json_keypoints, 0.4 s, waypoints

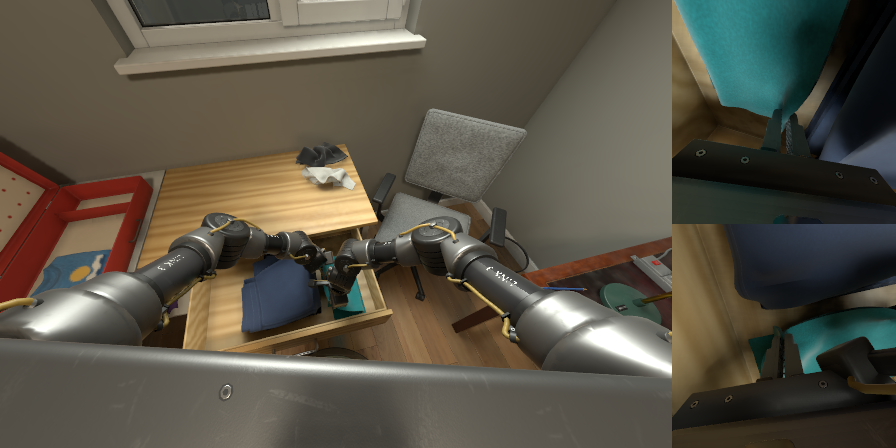R 377 30 58, -5 16 -98, 96 28 0, 4. L 537 80 38, 40 -8 -91, -21 96 -17, 9. Base. Head 3 54. Camera 123 4 892, 58 3 -81, 5 -100 0
{"right": {"points": [383.8, 10.5, 176.6, 365.8, 26.8, 58.5, 389.1, 33.6, 58.4]}, "left": {"points": [489.4, 88.8, 147.4, 534.2, 93.5, 35.2, 540.2, 65.9, 40.2]}, "base": [0.0, 0.0, 0.000], "head": [0.052, 0.948]}

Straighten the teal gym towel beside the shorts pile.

{"right": {"points": [383.8, 10.4, 176.7, 367.8, 27.3, 58.5, 387.0, 33.0, 58.4]}, "left": {"points": [492.1, 80.7, 163.3, 537.3, 83.4, 51.5, 542.5, 59.9, 55.6]}, "head": [0.049, 0.950]}
